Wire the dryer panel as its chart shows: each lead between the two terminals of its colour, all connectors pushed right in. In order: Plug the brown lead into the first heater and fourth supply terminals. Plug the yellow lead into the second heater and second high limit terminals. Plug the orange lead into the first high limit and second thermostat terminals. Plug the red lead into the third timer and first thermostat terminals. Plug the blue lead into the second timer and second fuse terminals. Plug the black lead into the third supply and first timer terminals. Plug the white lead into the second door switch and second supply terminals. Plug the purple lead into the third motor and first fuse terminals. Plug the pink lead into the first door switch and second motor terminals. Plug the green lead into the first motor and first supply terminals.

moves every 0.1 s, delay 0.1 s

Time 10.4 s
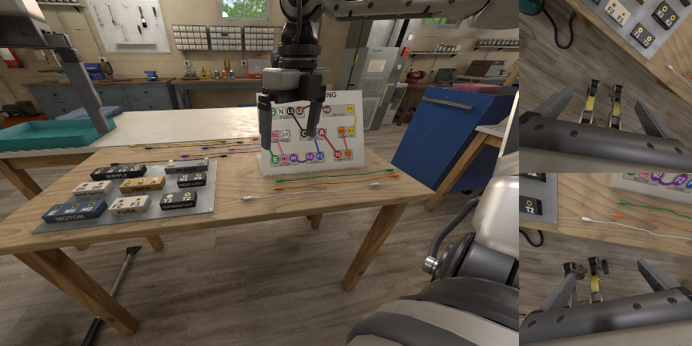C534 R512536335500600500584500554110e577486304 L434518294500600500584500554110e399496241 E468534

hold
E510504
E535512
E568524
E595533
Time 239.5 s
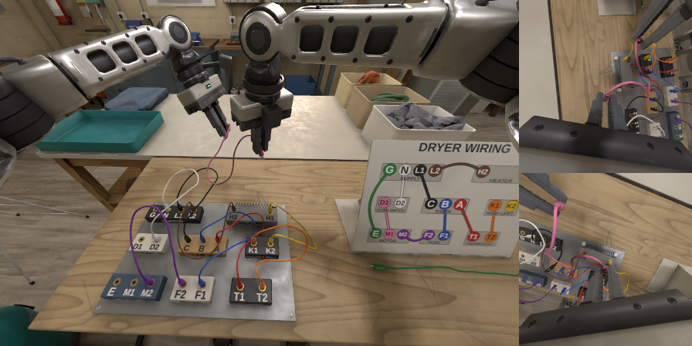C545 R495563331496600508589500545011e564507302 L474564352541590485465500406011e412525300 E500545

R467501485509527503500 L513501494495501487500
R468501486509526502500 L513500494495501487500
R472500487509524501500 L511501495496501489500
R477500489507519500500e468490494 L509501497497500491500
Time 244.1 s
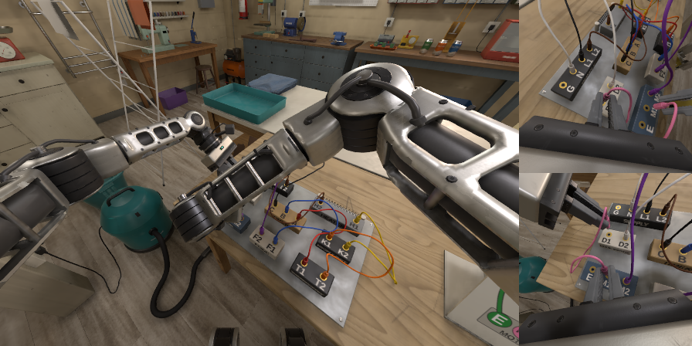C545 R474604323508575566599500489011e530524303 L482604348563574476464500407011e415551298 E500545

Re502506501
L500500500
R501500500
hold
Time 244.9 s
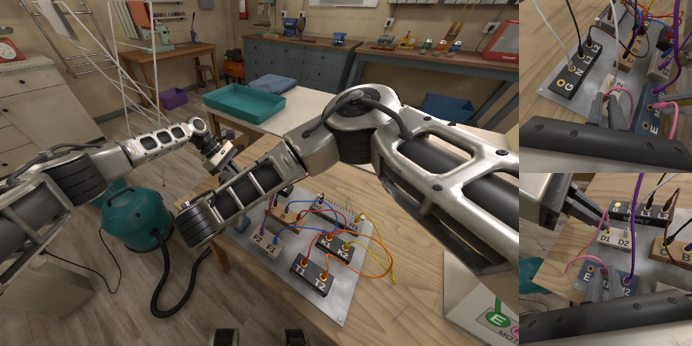C545 R475607323508574567599500488011e530530303 L482608348563574476464500407011e416552298 E500545

R500510500e505513501 L500510500
R500510500e503513500 L500510500
R500512500e504513500 L500512500
R500514500e502515499 L500515500
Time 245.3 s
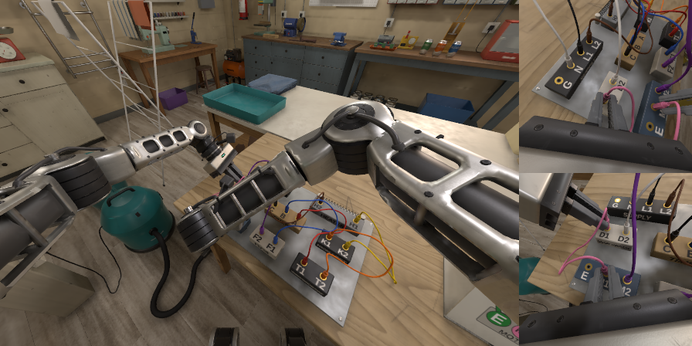C545 R475610323508573568599500488011e532536304 L482610349563574476464501407011e417554299 E500545

R500514500498499500500e503516499 L500516499
L500514499
R501513500
R501513500
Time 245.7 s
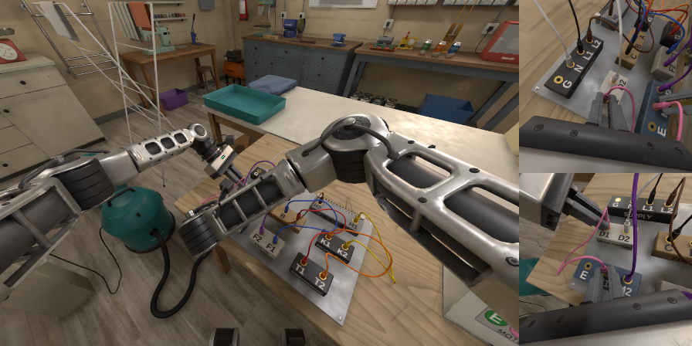C545 R474611323508572569599500489011e532540304 L482611349564573476464501407011e418555299 E500545

hold
R501512500 L500513499
R501507500 L500508499
R501503500496500500515 L500503499499500503515
R501502499 L500501499
R500499500
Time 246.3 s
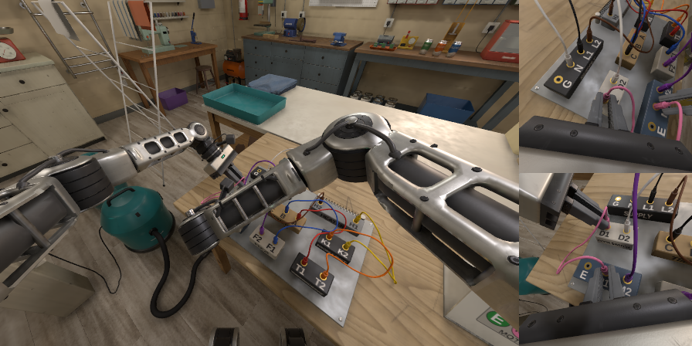C545 R475611322507573568599500489025e533539304 L482611348563573476464500407016e418555298 E500545

hold
R500496500 L499497501
R500479498499500500500 L497480502
R499459494498500500500e504475503 L495459503499500501500
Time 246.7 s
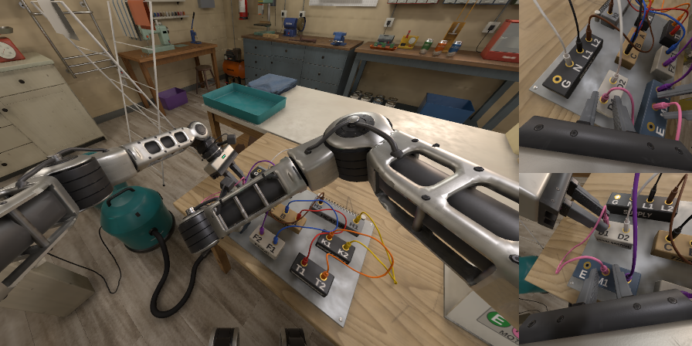C545 R475611322507574567599500489026e533539304 L482611348562574475464500407026e417554298 E500545

R498444492496500500500e508466503 L493443504e493486502
R499438493493500500500e512465502 L493438504e490471503
R500436494487500501500e517469502 L493438503e489463504
R501439496481499502506e521474501 L494440501500500500506e492466503
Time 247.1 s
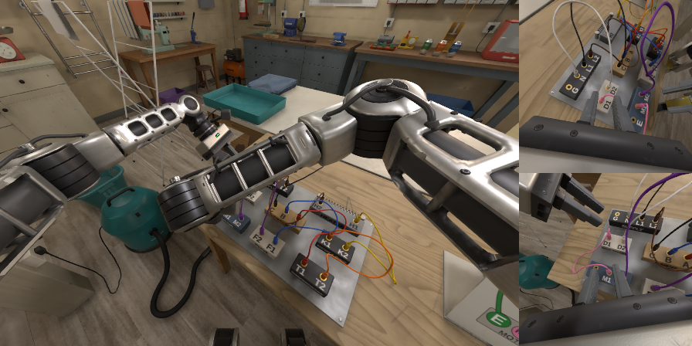C545 R474589320507578562599500489026e537526305 L480589350562575475464499407026e413546299 E500545

R506452500477494502500 L496454494501498502500
R513467505476487501500 L496468488502496505500
R520479508478480500500 L494480482502494508500
R524487510481476499505 L493487478503493509505
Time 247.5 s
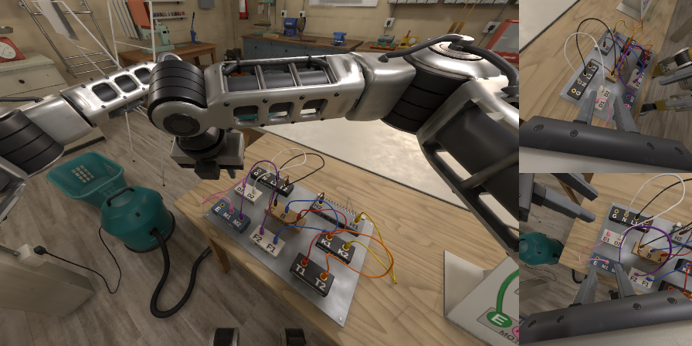C545 R477568319501594535600500499032e549519306 L478569347560577478467499406032e407534298 E500545

R526492511484474498500 L492492475503492510500
R527495512486473497503 L492495474503492511503
R528498512487473495500 L492497474502492511500
R528499512488472494503 L492498473502492512503
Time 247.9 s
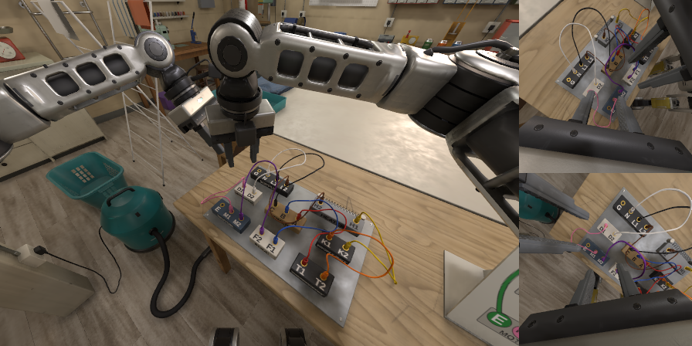C545 R488563324495599510593501535040e561521306 L475564337549586489478500402040e398529293 E500545

R527500513490471494500e505499499 L491499473502492512500e488485490
R528500513491471493500e503489498 L492498473501491512500e490484491
R528499513492471492500e501482497 L492498473500491512500
R527499514493471491503e496479497 L492499473500492512503
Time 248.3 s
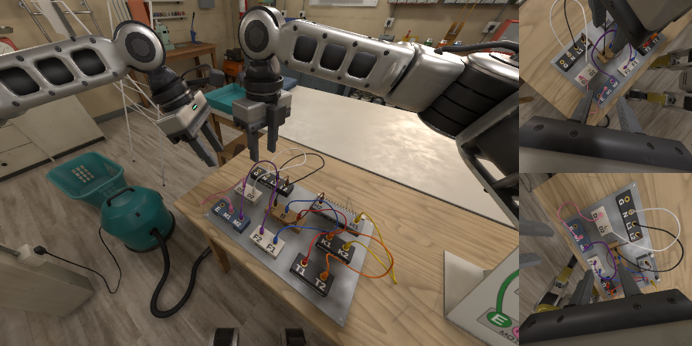C545 R500563329503600493571503570043e564520305 L471564326535594497491500400043e393523288 E500545

R527500514494472491500e495480497 L492499473500492512500
R527499514495472490500e494479496 L492499472500492512500
R527499514496471489500e493478495 L493499472499491512500
R526499514497471489503e494483496 L493498473499491512503
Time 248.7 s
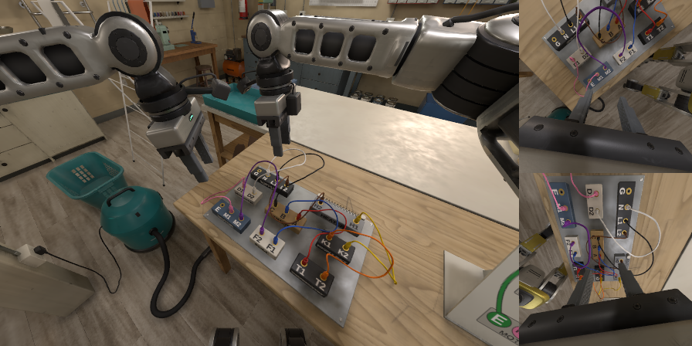C545 R511563335520597488537503593046e562512304 L468563314518598501504500400046e392518286 E500545

R526499514498471489500e499490497 L492498473499492512500
R526499514500471489500e504494498 L492499473498492512500
R525500513501471489500e509494497 L493499473497491512500
R525500513502471489500 L493499473497491512500
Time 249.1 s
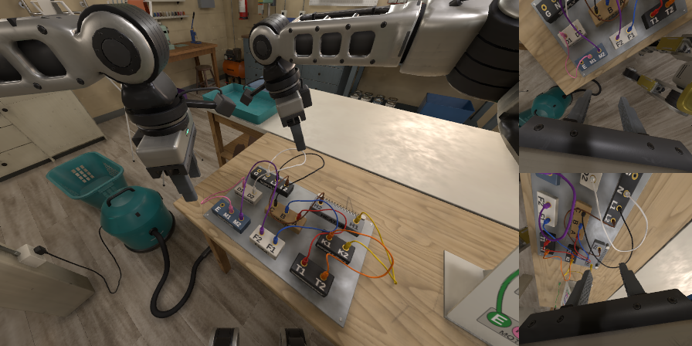C545 R523563341539592499495504600049e561507302 L465562302500600500517500401049e394513287 E500545

R526500514503472489500 L493499473497491511500
R525499513505472490504 L493498473497491511504
R524499513506471490500 L493498473497491512500
R524500512507471491497 L493499473496492512497
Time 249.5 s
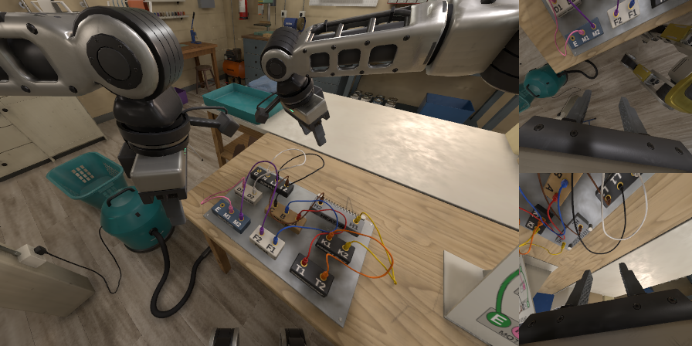C545 R534563347549585522455503589053e569504300 L462562291484599495530500405053e399508289 E500545

R523500512507472492500e531493485 L493499473496492511500
R522500511508474493500 L493499474496492510500
R521499510508476494500 L494499477495492509500
R518499509507479496500 L495498481496493508500
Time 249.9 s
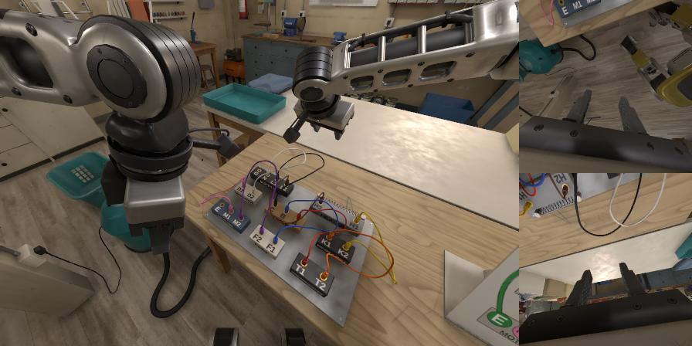C545 R543562352544575550423502564050e582502294 L459561279469594487541501409050e404504291 E500545

R510500505504488498500 L497499488497496505500
hold
R500500501
R500500501500500500500
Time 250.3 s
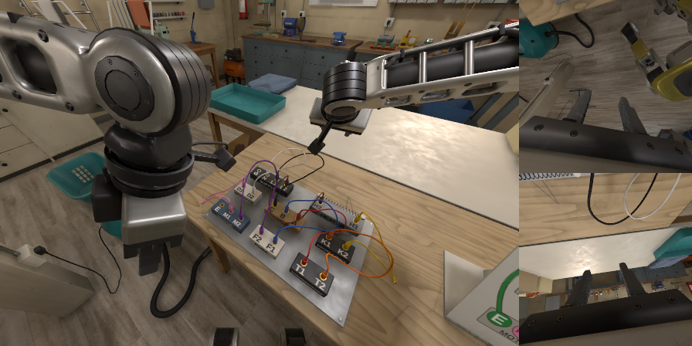C545 R548562354535569563412502547050e590502290 L457561274463591481547501412050e406503292 E500545

hold
hold
hold
B500500498
B498500491
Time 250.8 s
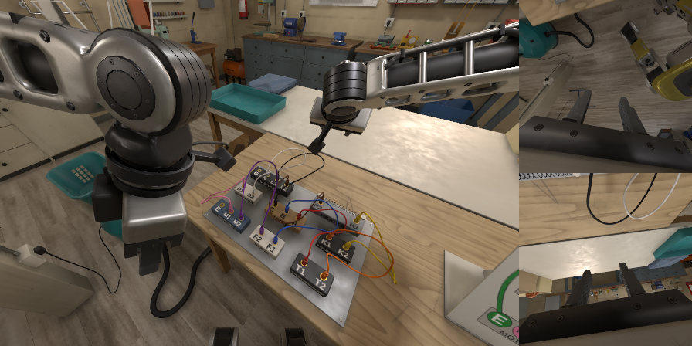C545 R548562354535569563412502547050e591502289 L457561274463591481547501412050e406503292 E500545

B495500481
R501500499 B492500471
B490500462
R501500499 L501500500 B487501454
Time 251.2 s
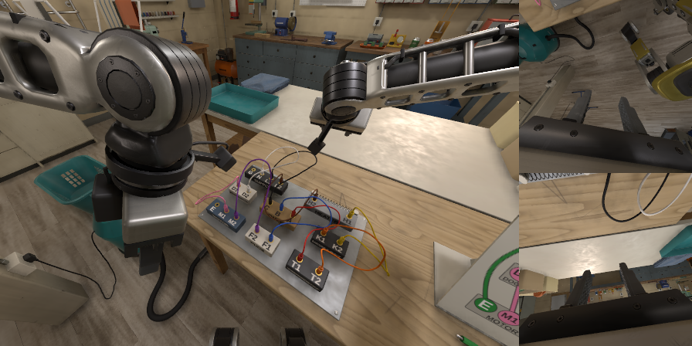C545 R548562354535569563412502547050e591502289 L457561274463591481547501412050e406503292 E500545

B485501446
R501499499 B484501439
B482501432
B481501427
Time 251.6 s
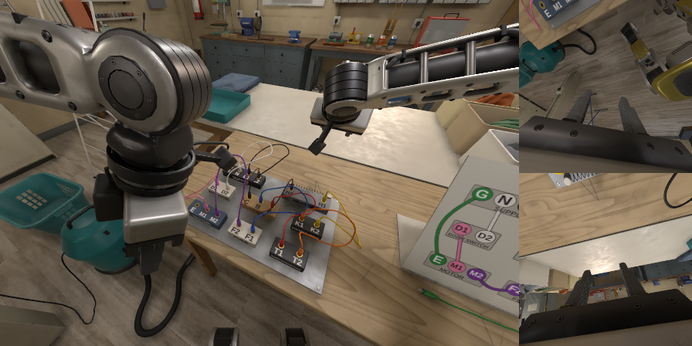C545 R549562354535569563412502547050e591502289 L457561274463591481547501412050e407503292 E500545

R500500499 B479501423
B479502420
R501500500500501500500 L500500500 B478502418
R500500500 B478502418
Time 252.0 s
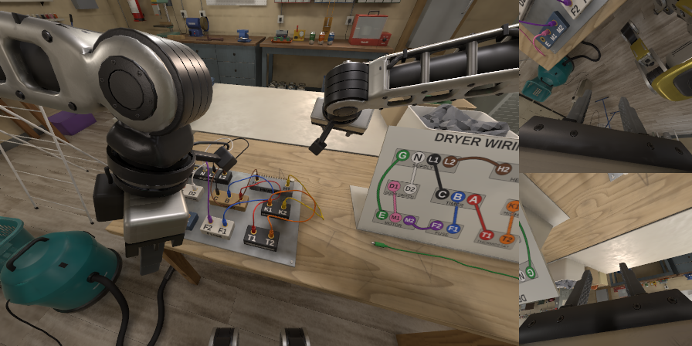C545 R549562354535569563412502547050e591502289 L457561274463591481547501412050e406503292 E500545

B478501419
B479502420
B480502423
B481501428
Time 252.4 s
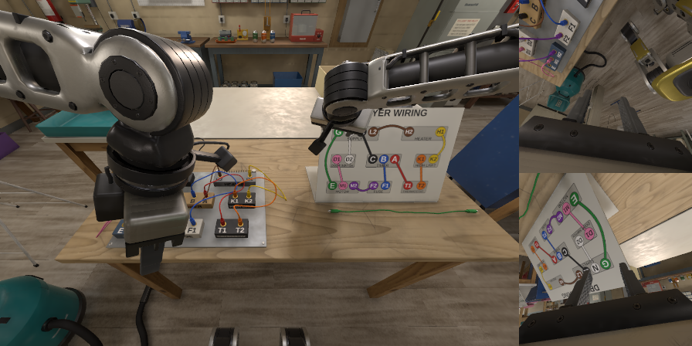C545 R549562354535569563412501548050e591502289 L457561274463591481547501412050e406503292 E500545

B483501433
B484501440
B486501447
B488500455
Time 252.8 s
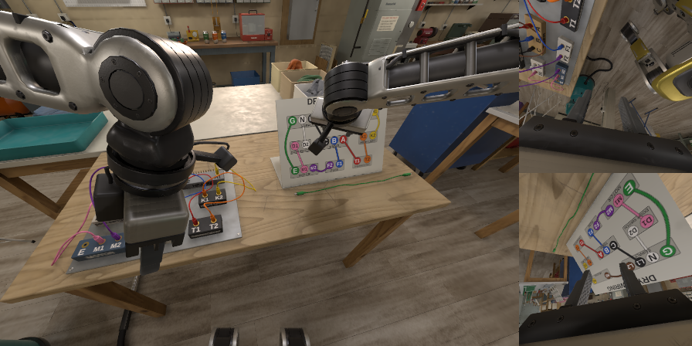C545 R549562354535569563412501548050e591502289 L457561274463591481547501412050e406503292 E500545

R499500501 B490500463
B493500473
B496500483
R498500501500499500500 L499500500 B499500492
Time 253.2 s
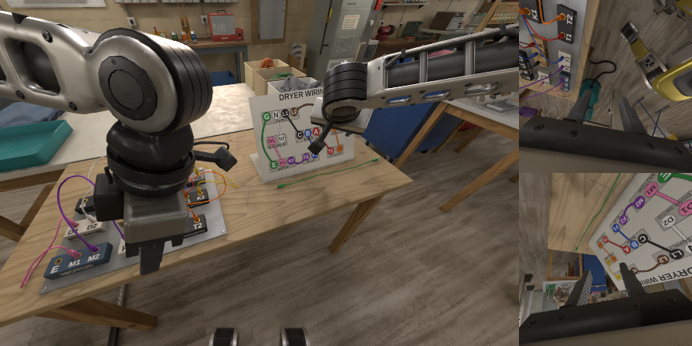C545 R548562354535569563412501548050e591502290 L457561274463591481547501412050e406503292 E500545

B504500491
B514500480
R501501500 B525499463
R502502501 L501501503500500500500 B534498448
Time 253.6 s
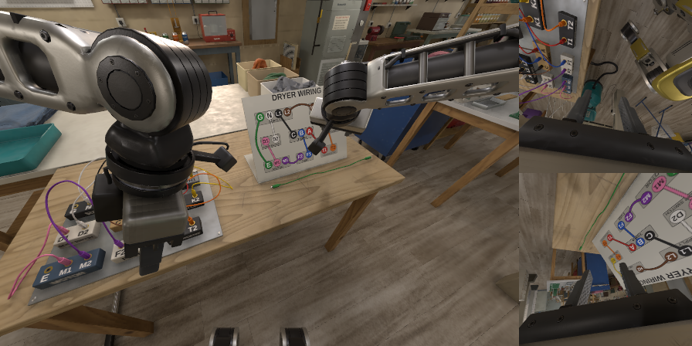C545 R548562355535569563412501547050e591503290 L457561274463591481547501412050e407503293 E500545

B541498438
R502500500500501500500 L501500500 B545498432
B547497430
B545497432
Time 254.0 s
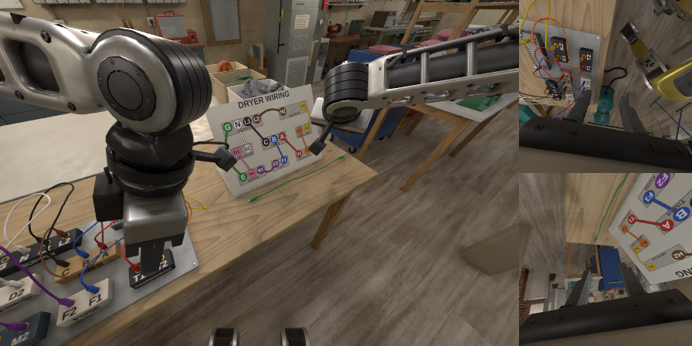C545 R549562354535569563412501548050e591503289 L457561274463591481547501412050e406503292 E500545

B540497438
B533498449
R499499499 B524499463
B514500479
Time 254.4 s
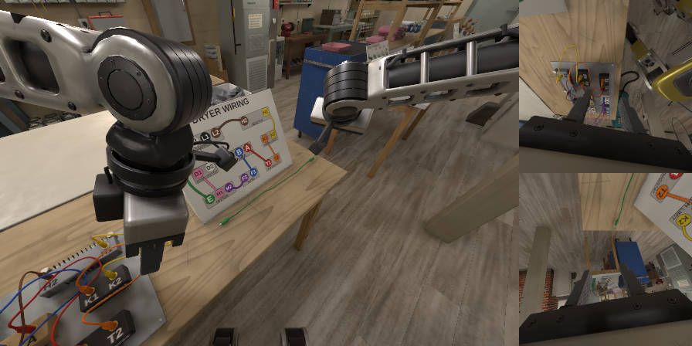C545 R549562354535569563412501548050e591502289 L457561274463591481547501412050e406503292 E500545

R498499499
R498499499 L499500498
hold
hold
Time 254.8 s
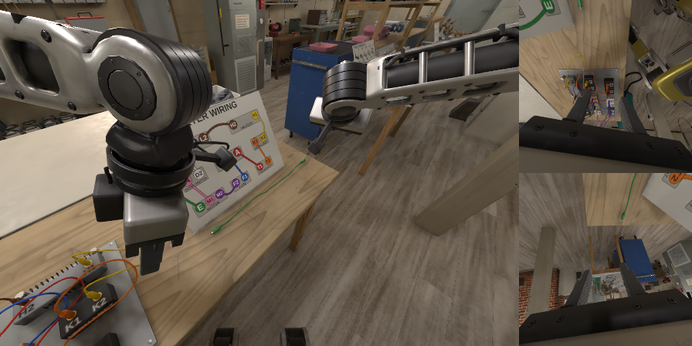C545 R548562354535569563412501548050e591502290 L457561274463591481547501412050e406503292 E500545

hold
R497503518 L503503518499500501500e504498501
R494505537501500501500 L506506538497500502500e510494503
R492509550 L508509552497500504500e519490505
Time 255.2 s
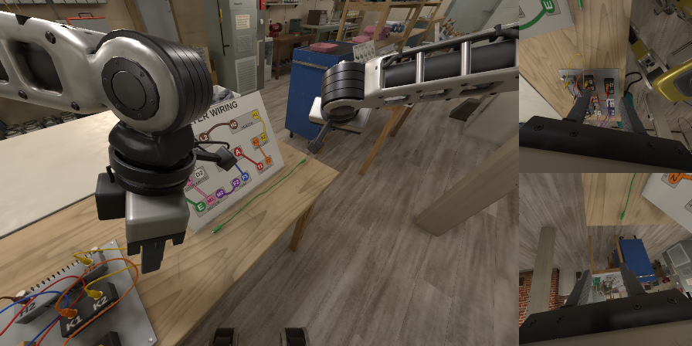C545 R548562357536569563412501548050e589503291 L458561276463591481547501412050e407503293 E500545

R492511554 L509511556497500505500e528488507
R492514554501499500500 L509514556497500507500e534497512
R492519552 L508519554497500508500e541502515
R494531540502499500500 L507532541495501512500e546514518
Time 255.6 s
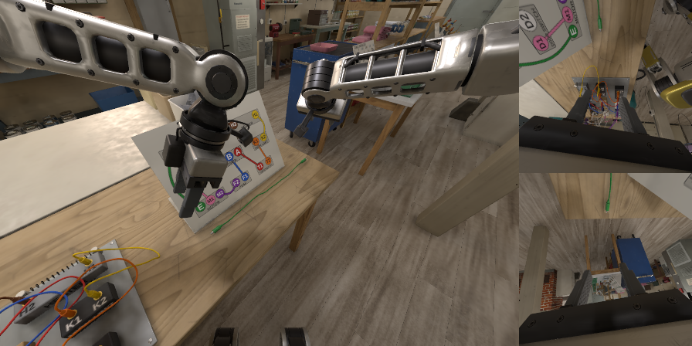C545 R545567379535569563412500548050e578509299 L461566299456586475548499412050e418500296 E500545

R495541525 L505543527493501514500e547529520
R498547512502500499500 L503549513493501513500e539537517
R499546504 L501549504495500510500e530537512
R499541500 L501544500497500507500
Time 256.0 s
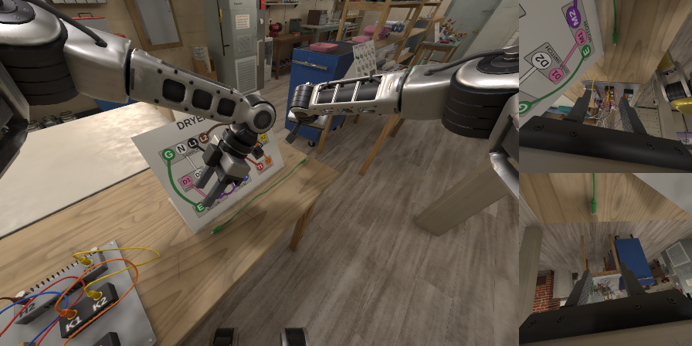C545 R543583391536568564412500548050e568521304 L463582312441574467548499412050e436510303 E500545

R500534499501499500500 L501536499498501505500
R500527499 L501527500499501503500
R500519500 L500520500
R500510500 L500511500500500501500
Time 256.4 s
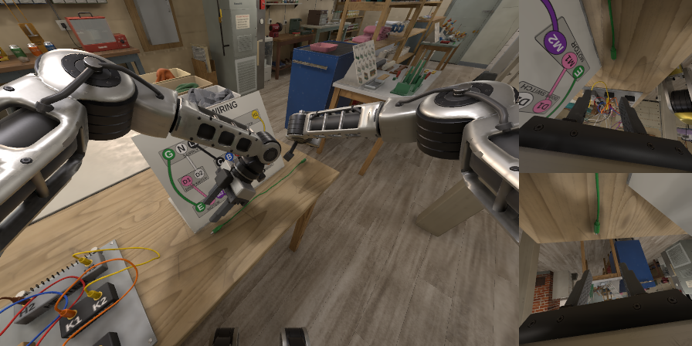C545 R543598391535567565412500548050e565530305 L463598312435567465547500412050e443523306 E500545

hold
hold
hold
hold
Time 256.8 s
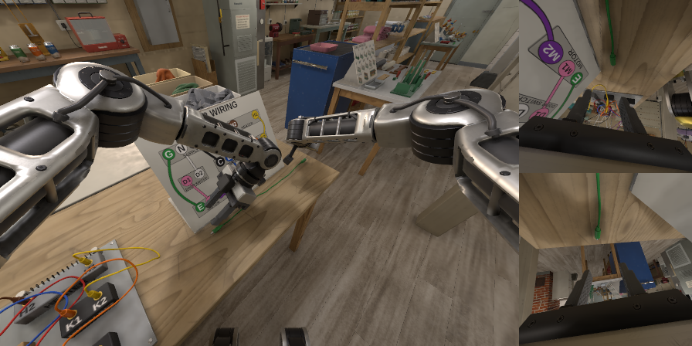C545 R543601391535567565412500548050e565532305 L463601312434567465547500412050e444525306 E500545

R500514500500500500477 L501514500500500499477
R500527499 L501527501
R499533499 L501533501500500500500
R499529500 L501530501e511519499
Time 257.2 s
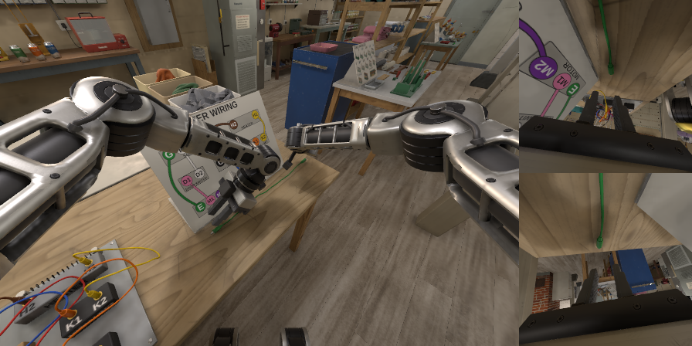C545 R543608391535567565412500548027e563536305 L464608312435567465547499412027e445529306 E500545

R500526499e490516499 L501526500
R500522499e492515498 L501521500
R499516500e495515497 L500516500
R499513500e496513498 L500512500
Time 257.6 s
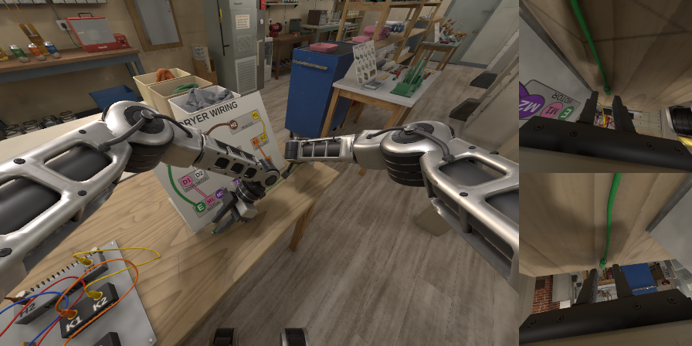C545 R543619391536567565412500548027e560543305 L464619312435567465547500412027e450537306 E500545

R500506500e499507499 L500506500
L500502500
hold
R500501500499500500473 L500501500500500500473
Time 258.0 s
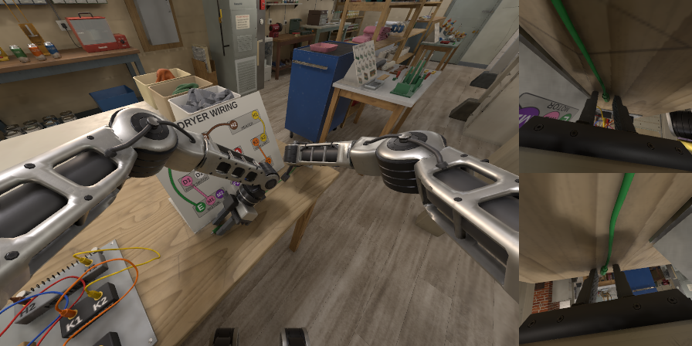C545 R543621391535567565412500548027e559547304 L464621312435567465547500412027e450539305 E500545

hold
R500501500500500500500
hold
hold
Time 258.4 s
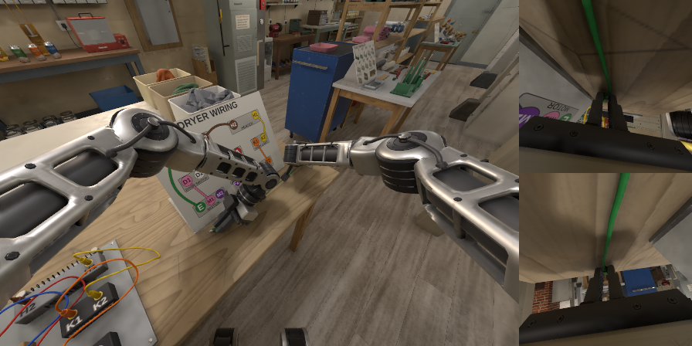C545 R542621391536567565412500548010e559547304 L464621312434567465547500412011e451539305 E500545

hold
R499479499498500501500 L501479501501500497500
R498455498495500502500 L502455503503500495500
R497437498494500503500 L503439504504500493500
R496434497493500504500 L503436503504500491500e473448497
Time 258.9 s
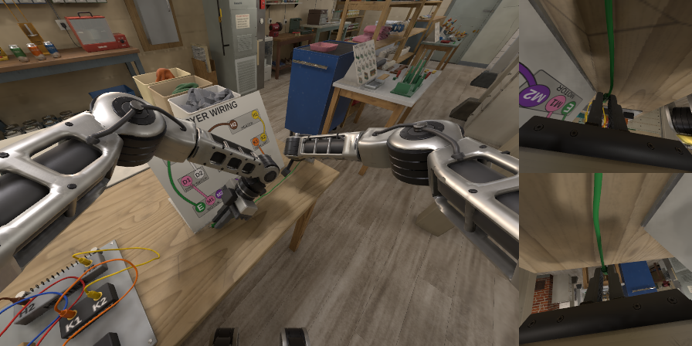C545 R542612390535569563412500548010e563541305 L465612313437570467547500412011e446531306 E500545

R496433497492501505500 L503434504506499489500e470447492
R496433497490501505500 L504435503507499486500e465451487
R496436496488500506500 L504439503509500481500e458457482
R495441495486501507500 L504444505512500477500e451464477
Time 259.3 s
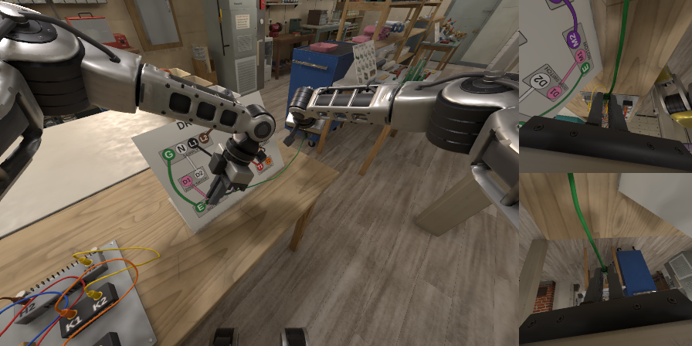C545 R540584389530578554412500548010e568525305 L466584314450583474547500412011e433509303 E500545

R491451492485505509500 L504452507513501474500e450475475
R484460487484510510500 L505462510513503474500
R478471479485516511500 L505472514511505477500
R473478474486521511500 L506479516509507480500
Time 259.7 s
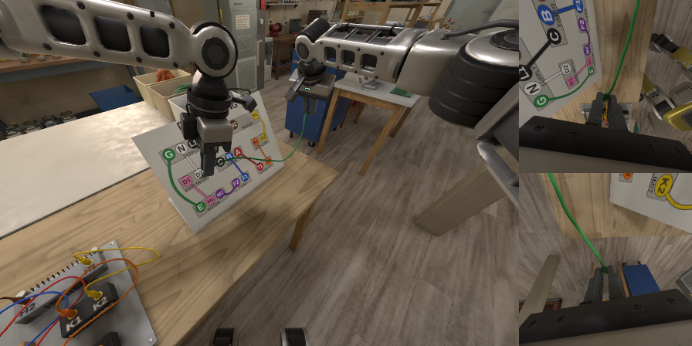C545 R536563385522592534416500554011e561515305 L468563317483598492545500411011e412498293 E500545

R471485471487525511500 L507486517507508483500
R469490470489527511500 L506491518506508486500
R469494469491527512500 L506494518504508489500
R470496469493527512500e509494499 L506495518503508490500
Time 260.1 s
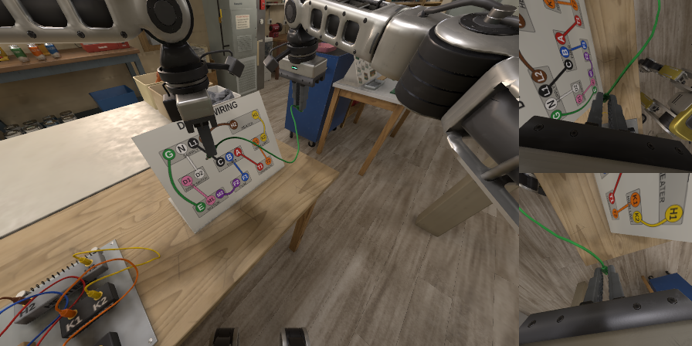C545 R524555373513599510440500580011e550513305 L471556324509600503535500406011e402501289 E500545

R470497469494527512500 L506497517503508491500
R468497468495528513500 L506497517503508490500
R468498468497528514500 L506497518502508490500
R468498468498528514500 L506496518502509490500e500507503
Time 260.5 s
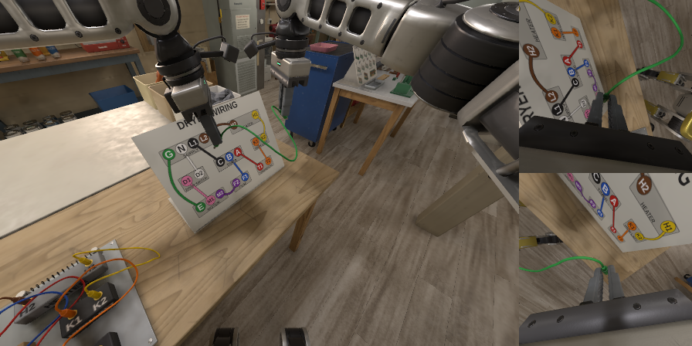C545 R510553359496600499476500597011e556511304 L473554332523597506523500403011e400505289 E500545

R467498468500527514500 L506496517502509491500
R466497468501527514500 L506497517502508491500
R466497469502528514500 L506497517501508490500
R466497469504528514500e517494494 L506497517501508490500
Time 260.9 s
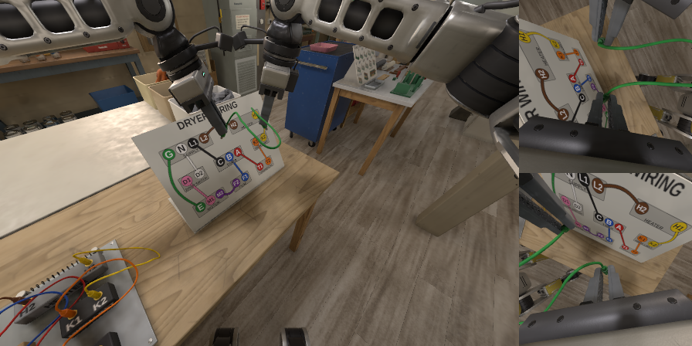C545 R496552346477597504516500599011e567513303 L476553339537593504511500401011e400509291 E500545

R466497468506527514500e511489494 L507496517501508490500
R466497468506527513500 L507496517500508490500
R465497469507527512500 L506497517500509490500
R465497470508528511500 L506497518500509491500
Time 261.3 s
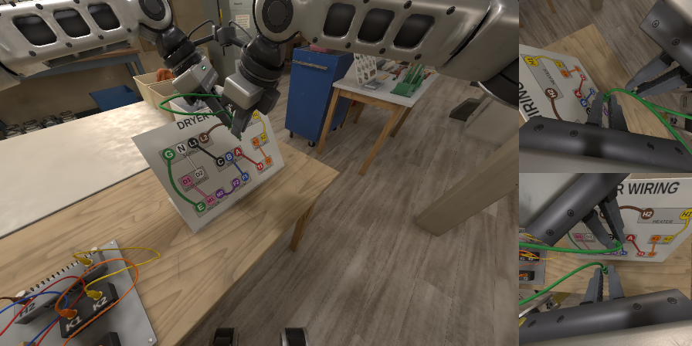C545 R482551332464590524554499584011e571509301 L478551347551586499498500400011e403514294 E500545

R466496470509527510500 L506497517499508491500
R467497471510526509500 L507496516499507491500
R470497475509524507500 L506497514499507492500
R476498480508520505500 L504497512499506493500
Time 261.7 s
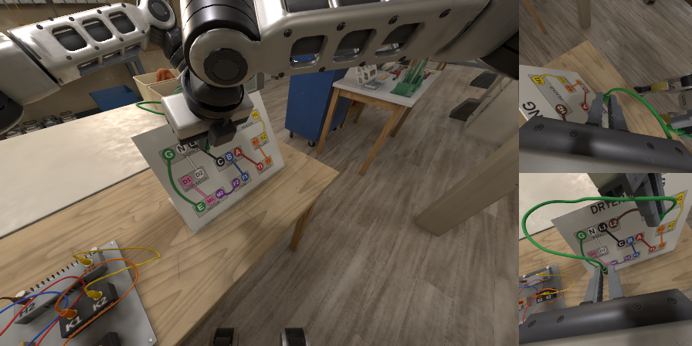C545 R467549320466580549582500557011e557499300 L481550354562578491486500401011e409519298 E500545

R487499488505511503500 L502498507
R496499496502504502500 L501500502
hold
R500500500
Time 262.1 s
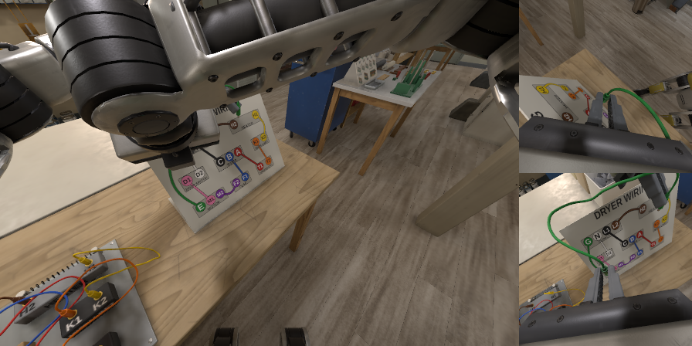C545 R461549314473574561592500540011e545495298 L482549357566574487480500402011e414521301 E500545

hold
B499500501
B494500507
B484500519
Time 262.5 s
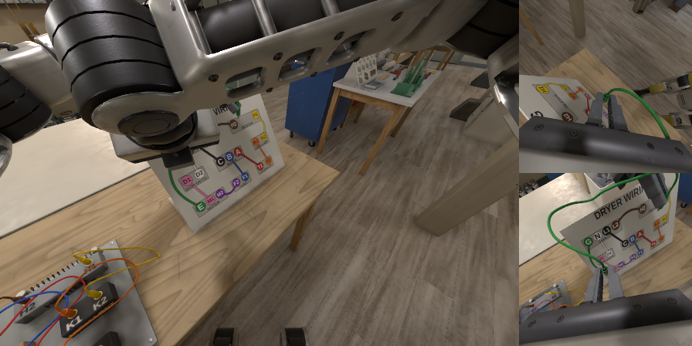C545 R461549314473574561592501540011e545495298 L482549357566574487480500402011e414521301 E500545

B472499533
L498498498 B462498546
R499499498 B453498557
B446497565
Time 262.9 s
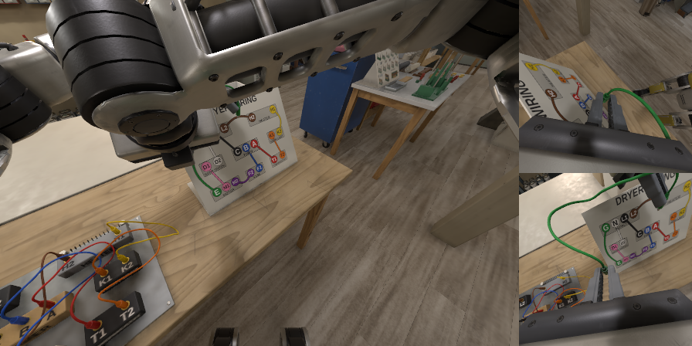C545 R461549314473574561592501540011e547495299 L482549357566574487481500402011e416521305 E500545

B441496571
L500499499 B438496575
R500499499 B438496576
B439496575
